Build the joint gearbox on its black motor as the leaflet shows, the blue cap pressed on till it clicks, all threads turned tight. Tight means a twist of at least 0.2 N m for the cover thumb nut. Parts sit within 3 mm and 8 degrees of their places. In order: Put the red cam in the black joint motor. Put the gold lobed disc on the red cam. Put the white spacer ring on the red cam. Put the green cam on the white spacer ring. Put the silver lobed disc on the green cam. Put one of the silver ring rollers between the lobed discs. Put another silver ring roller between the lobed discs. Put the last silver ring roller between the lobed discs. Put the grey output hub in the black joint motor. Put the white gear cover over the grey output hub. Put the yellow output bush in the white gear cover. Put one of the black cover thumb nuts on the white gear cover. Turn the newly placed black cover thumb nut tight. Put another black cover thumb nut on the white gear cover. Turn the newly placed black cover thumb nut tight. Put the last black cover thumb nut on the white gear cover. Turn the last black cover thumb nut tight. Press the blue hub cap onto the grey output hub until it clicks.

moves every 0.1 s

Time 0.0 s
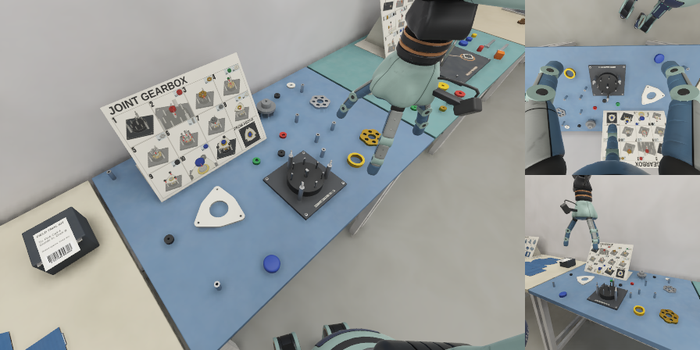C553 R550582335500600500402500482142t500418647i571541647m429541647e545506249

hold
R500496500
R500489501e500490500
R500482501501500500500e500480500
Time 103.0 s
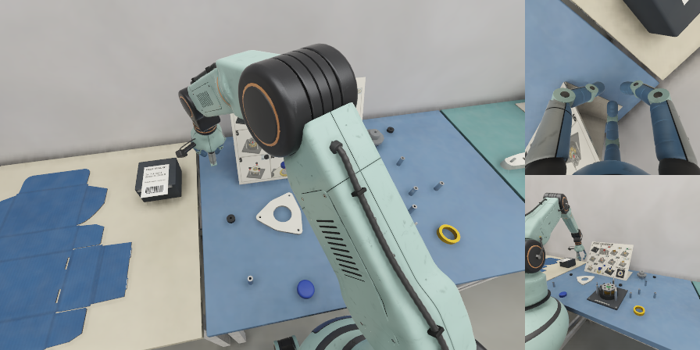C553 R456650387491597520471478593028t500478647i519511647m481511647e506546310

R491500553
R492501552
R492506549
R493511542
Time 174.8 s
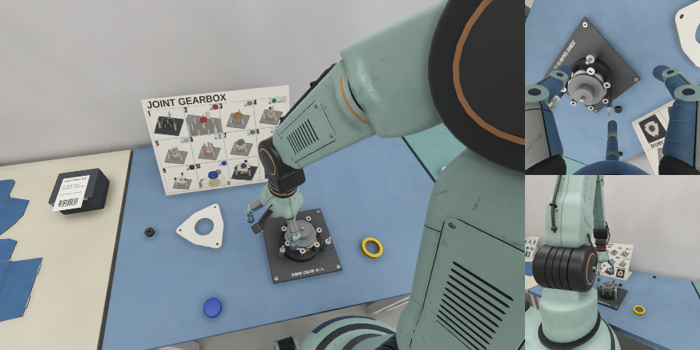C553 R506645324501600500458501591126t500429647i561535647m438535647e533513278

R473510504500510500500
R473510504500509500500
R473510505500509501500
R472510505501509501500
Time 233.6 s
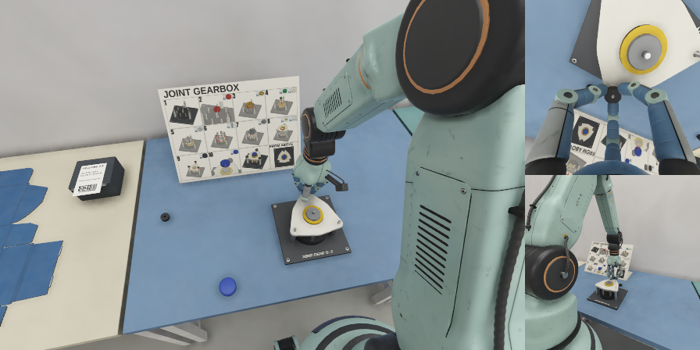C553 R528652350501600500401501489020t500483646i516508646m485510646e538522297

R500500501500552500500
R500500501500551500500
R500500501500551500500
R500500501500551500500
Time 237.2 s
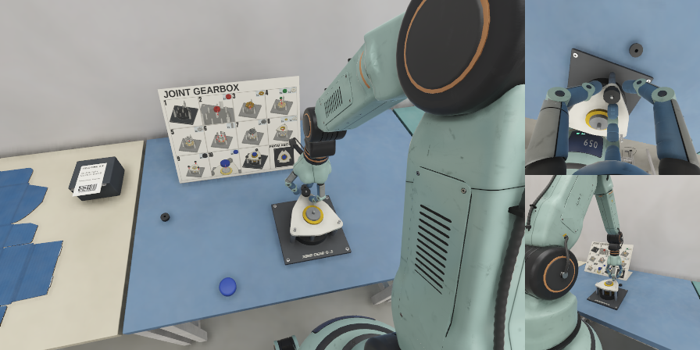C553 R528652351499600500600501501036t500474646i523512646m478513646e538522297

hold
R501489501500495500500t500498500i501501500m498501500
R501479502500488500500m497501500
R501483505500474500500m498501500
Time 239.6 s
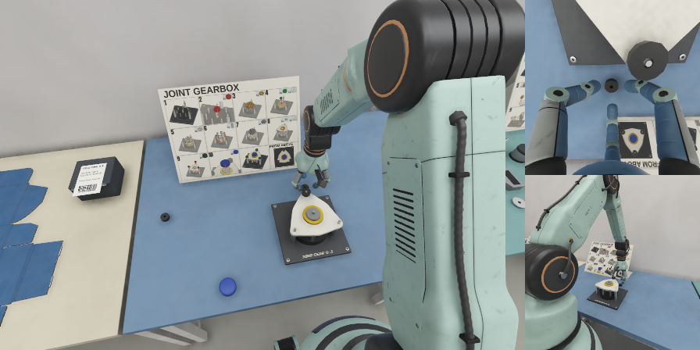C553 R532664366500600500407500535040t500472646i524514647m475514647e538534312

hold
hold
hold
R501507501
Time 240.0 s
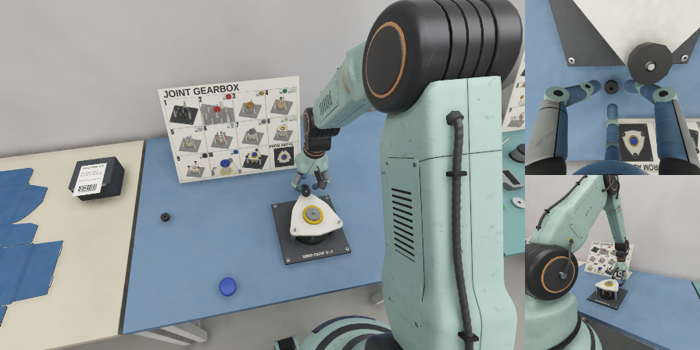C553 R532665366500600500407500536040t500472646i524514647m475514647e538534313

R501514503
R501516502
R500513501
R500507500
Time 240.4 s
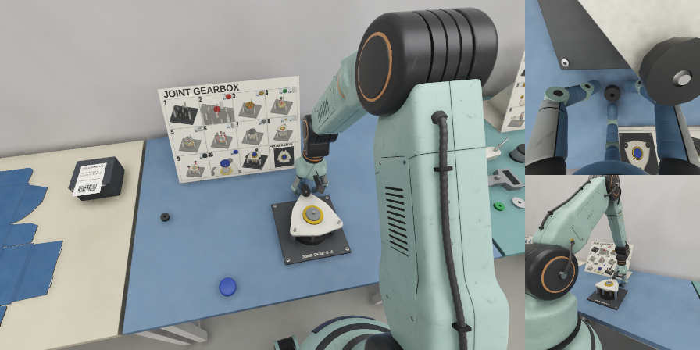C553 R532671367500600500407500536040t500472646i524514647m475514647e538538316

hold
hold
Rt500504501i496497500m505497500
hold
Rt500504500i496497500m505497500
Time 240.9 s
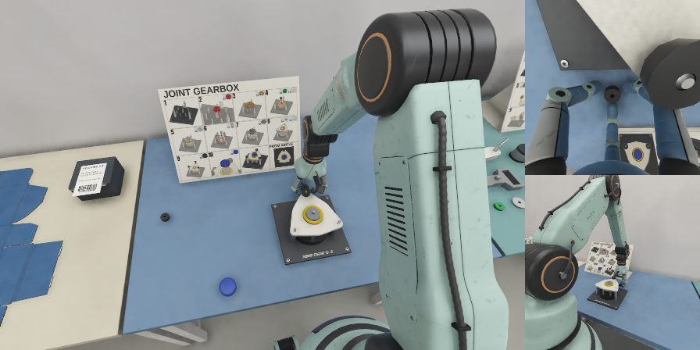C553 R532671367500600500407500536034t500475647i522512647m478512647e538538316

Rt500506500i495498500m505497500
Rt500506500i495498500m505497500
Rt500505500i495498500m505497500
Rt500506500i495497500m505497500
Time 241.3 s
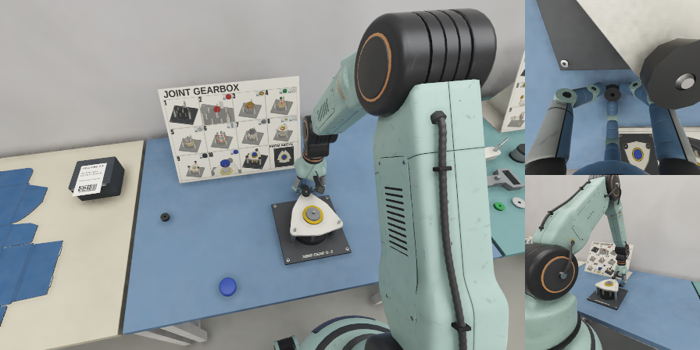C553 R532671367500600500407500536023t500480647i517510647m483510647e538538316

Rt500502499i498499499m503499499
Rt500505498i494497497m507496497
R500501500t500506497i492495496m508495495
hold
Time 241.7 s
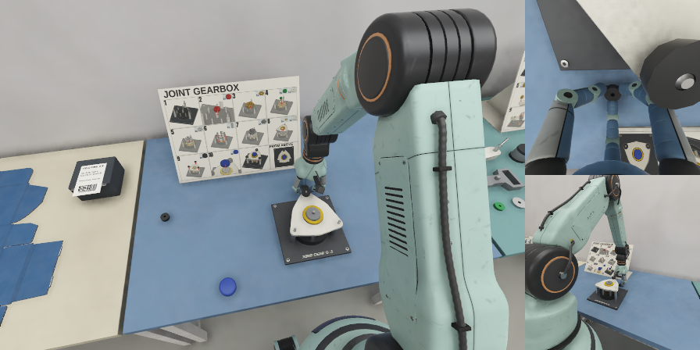C553 R532671367500600500407500536021t500481647i516510647m484509647e538538316

Ri493496496
hold
hold
R500488500
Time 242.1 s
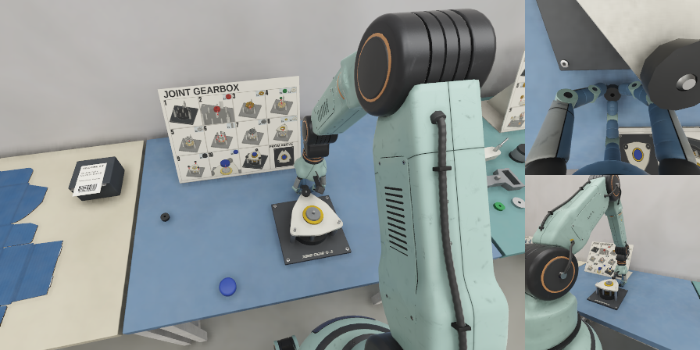C553 R532671367500600500407500536021t500481647i516509646m484509647e538538316

R500474500
R501461499500499500500
R503454497500496500500
R510456488499485500500
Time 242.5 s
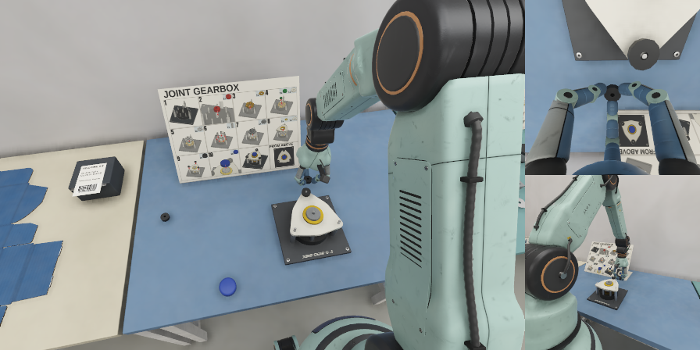C553 R533655367500600501406499533021t500481647i516509646m484509647e539529307

R519465478499474500500
R526478469500463500500
R528491463500457500500
R523497458499455499500
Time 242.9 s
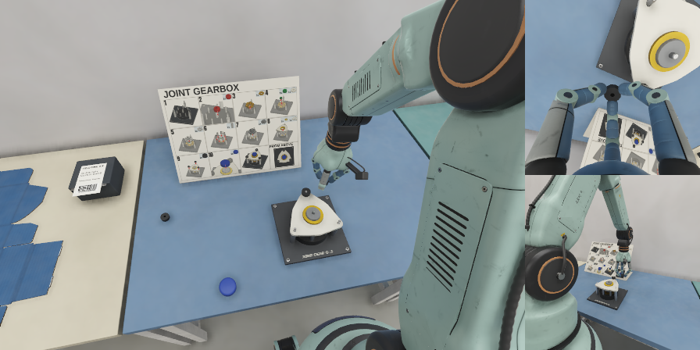C553 R543645354499600501402500482021t500481647i516509646m484509647e544519294

R516498456499456499500
R510498454499455500500
R505499455499457500500
R503501464500467500500
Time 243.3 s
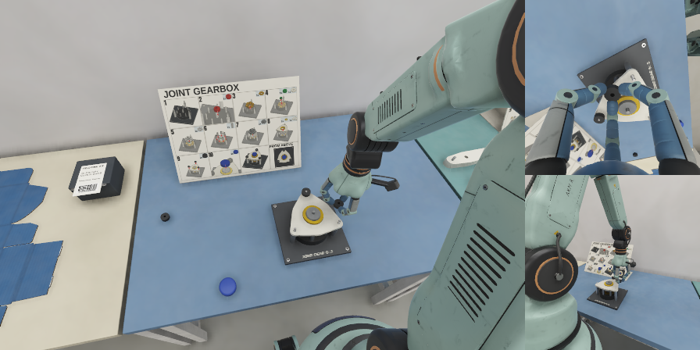C553 R547644334500600500433500426021t500481647i516509646m484509647e546513282

R502504475500477500500
R501504488499488500500
R500503497
hold
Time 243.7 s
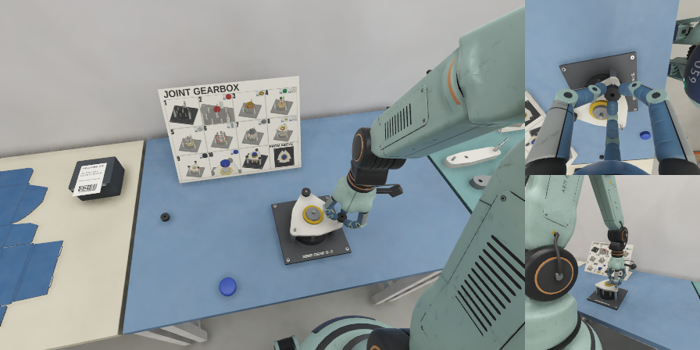C553 R548646327500600500451500413021t500481647i516509646m484509647e546512278

hold
Rt500506497i494496498m507496497
hold
hold
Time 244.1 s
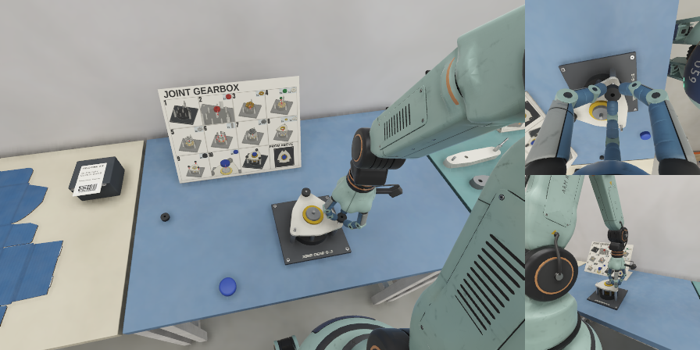C553 R548646327500600500451500413021t500482647i517509647m484509647e546512279

R499501499502500499500
R498501498504500498500
R499502499
R500504499
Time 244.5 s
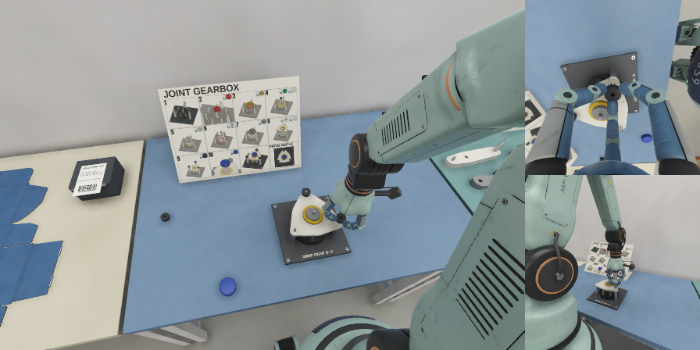C553 R548647327502600503451504413021t500482646i517509647m484509647e546512278

R500505500
R500505500501500500500
R500505500
R500504500
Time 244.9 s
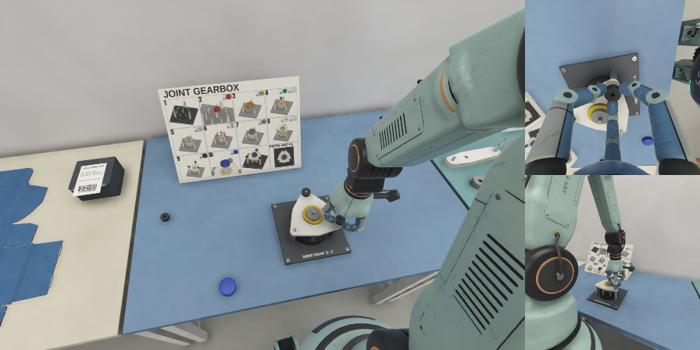C553 R548649327502600504451504413021t500482646i517509647m484509647e545512279

R500504500
R500505500
hold
R500500500i493497497m506496497
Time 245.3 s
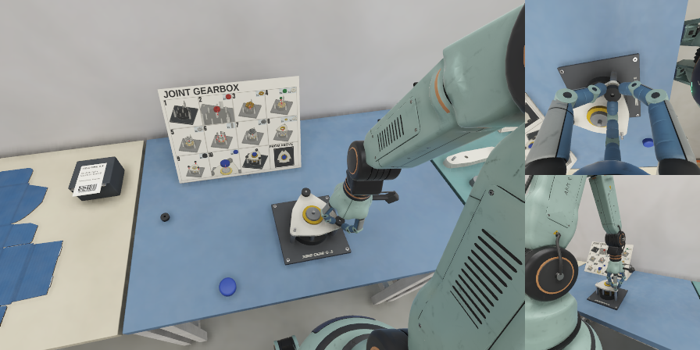C553 R548650327502600504451504413021t500481646i517509647m485509647e545513281

hold
hold
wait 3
R500500500500504500500
R500500500500522500500t500509496i489495495m510493495
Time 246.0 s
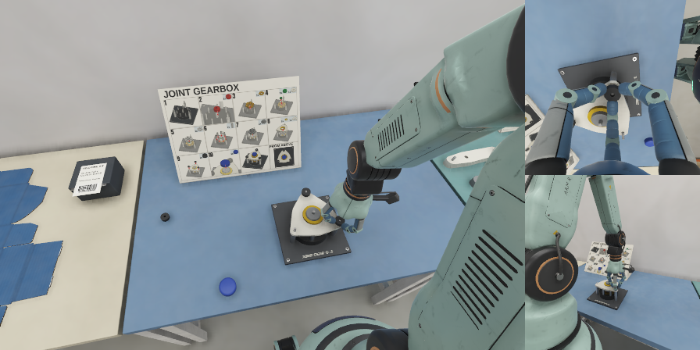C553 R548650327502600504445504417021t500481646i516509646m484509647e545513281

R500501500500541500500t500510495i488494494m511492494
R500501500500550500500t500511495m512492494
R500500501500552500500
R500500501500552500500
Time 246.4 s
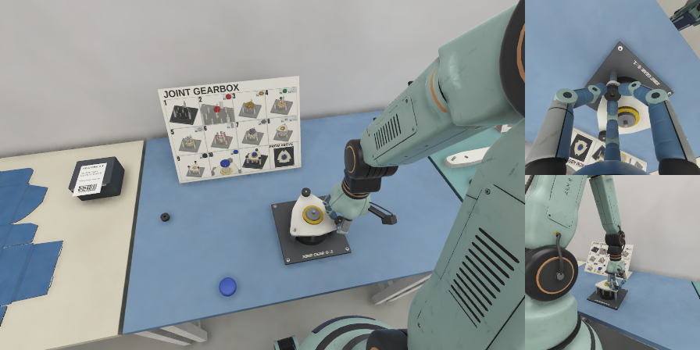C553 R548650327504600502403504476020t500482646i516509646m485509647e545513282

R500500500500552500500
R500500500500553500500
R500501500499552500500
R500501500499551500500
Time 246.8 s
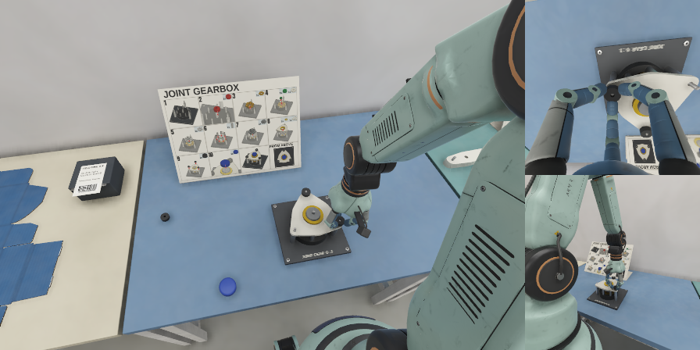C553 R548650327503600498414504551020t500482646i516509646m485509647e545514283

R500500500500552499500
R500500500500553499500
R501501499500553500500
R501501499500551500500
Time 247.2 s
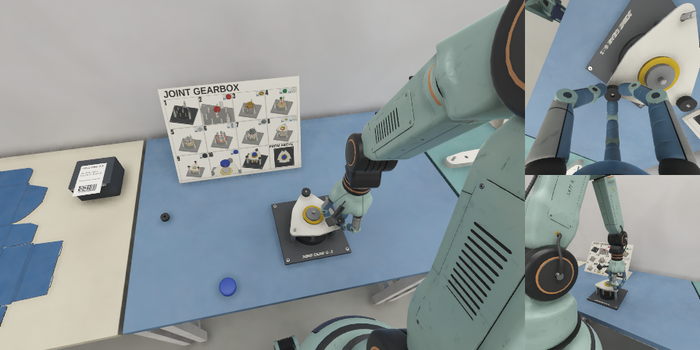C553 R548650327502600496476504597020t500482646i516509646m485509647e546514284

R500500499500552500500
R500500499500552500500
R500501499500553500500
R500501499500553500500
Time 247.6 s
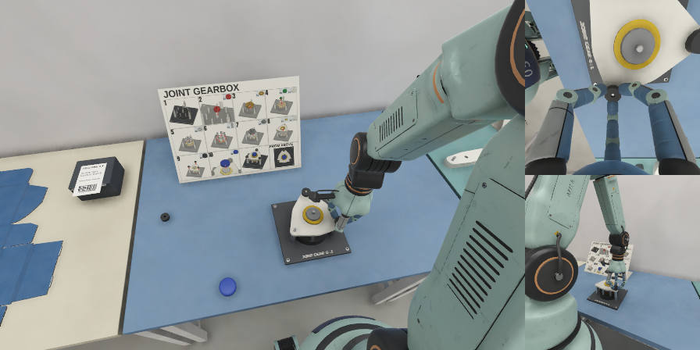C553 R548650327498600496552504586020t500482646i516510646m485509647e546514284

R500500499500551500500
R500500499500552500500
R500501499500552500500
R500501499500552500500
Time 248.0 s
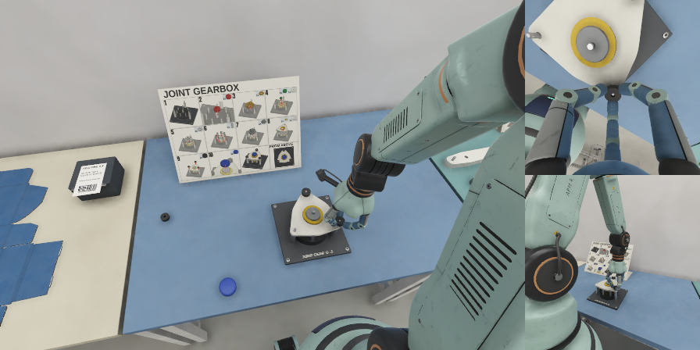C553 R548650327496600499597504524020t500482646i516509646m485509647e547514283

R499500499500552500500
R499500500500552500500
R499501500499553500500
R499501500500552500500
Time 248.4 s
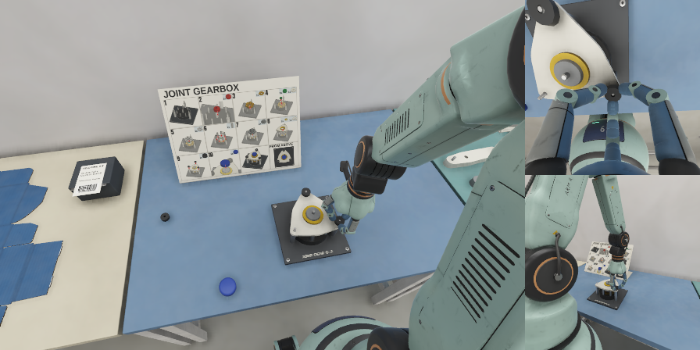C553 R548651327496600502585504448020t500482646i516509646m485509647e547513282

R500501500500552500500
R500500500500551500500
R499500500500548500500t500509496i487494494m511491494
R499501500500531500500
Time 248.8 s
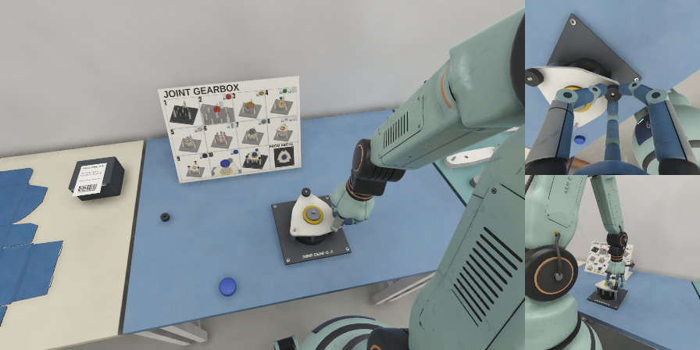C553 R548650327498600504531504405020t500482646i516509646m485509647e546513281

hold
R500500500500502500500
hold
hold
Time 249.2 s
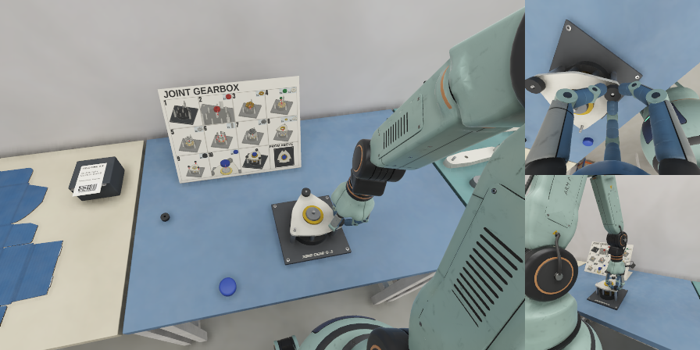C553 R548650327498600504526504404020t500482646i516509646m485509647e546513281

R500501500498499499500t500507497i490496496m508494496
R500501501497499498500t500503499i497499499m503498499
R500501501497500498500t500499500i501501500m499501500
R500501500499497499500t500497500i503501500m498502500
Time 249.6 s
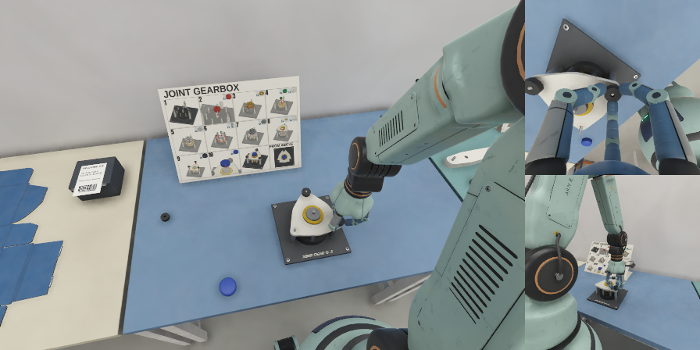C553 R548650327500600500527500404023t500481646i517510646m484510647e546513282

R501501500500478500500t500495500i504502500m497502500
R501501500500457500500
R500501500500448500500t500498500i501501500
R499500500500448500500m498501500
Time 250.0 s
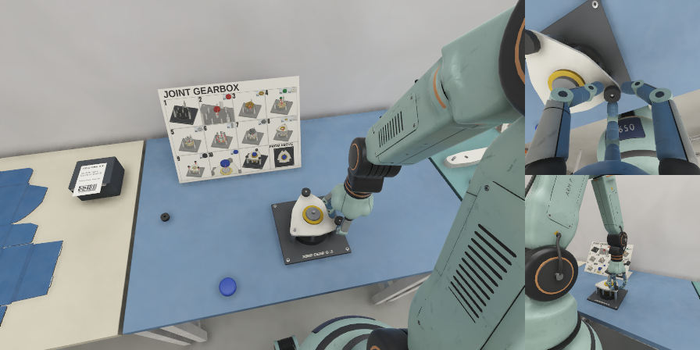C553 R548651327500600501578500437030t500477646i520512646m481511647e546514283

R500500500500447500500i501500500
R500500500500446501500i501500500
R500500500500446501500
R500500500500447500500t500499500
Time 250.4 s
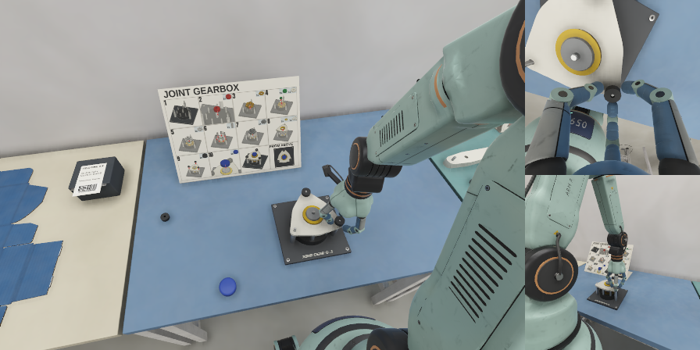C553 R548651327500600501599500514031t500477646i521512646m480512647e546514283

R500500500500448500500
R500500500500448500500
R501500500500446500500
R500500500500446501500
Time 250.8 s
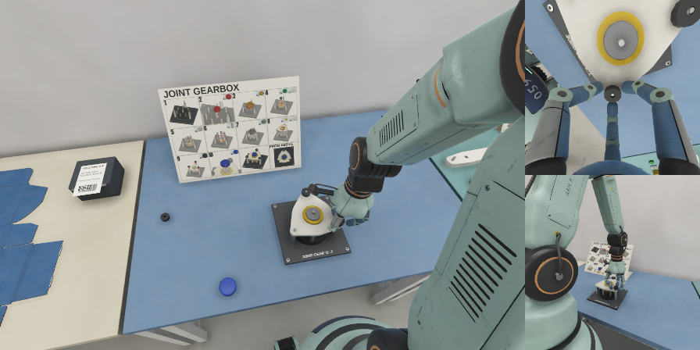C553 R548651327500600500560500580032t500476646i521512646m480512647e546514283

R500500500500446501500
R500500500500446500500
R500500500500447500500
R500500500500447500500
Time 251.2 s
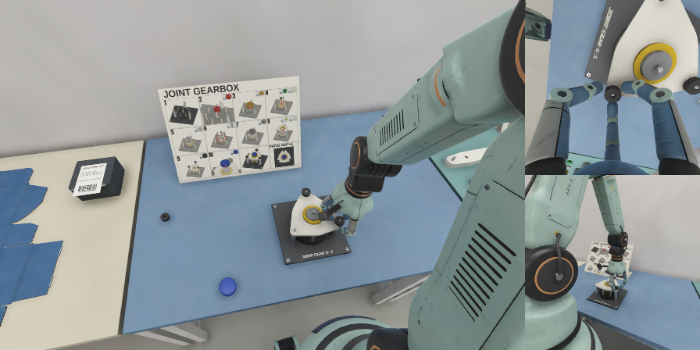C553 R548651327499600500483500599032t500476646i521512646m480512647e546514283

R500500500500447500500
R500500500500446500500
R500500500500447500500
R500500500500447500500
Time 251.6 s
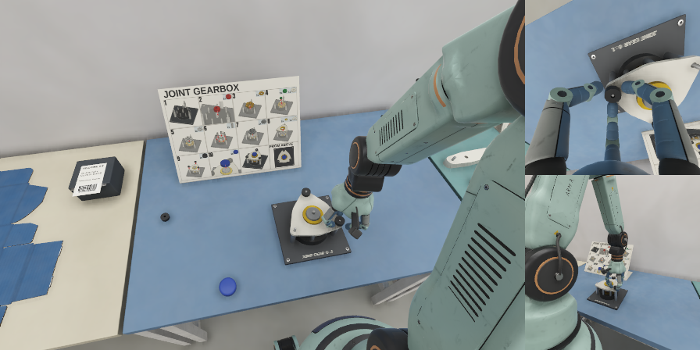C553 R548651327500600500417500555032t500476646i521512646m480512647e546514283

R500500500500447500500
R500500500500447500500
R500500500500446500500
R500500500500447500500
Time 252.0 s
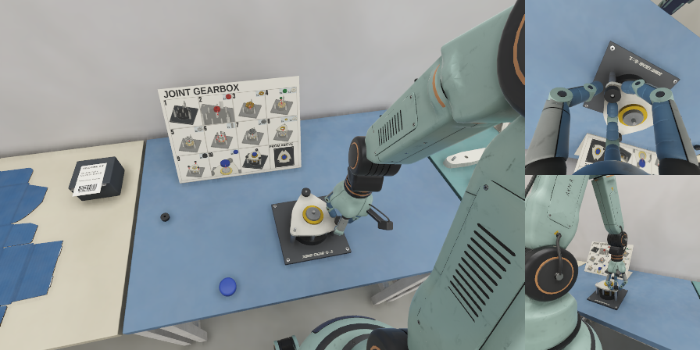C553 R548651327500600499402500479032t500476646i521512646m480512647e546514283

R500500500500447500500
R500500500500447500500
R500500500500446500500
R500500500500450500500
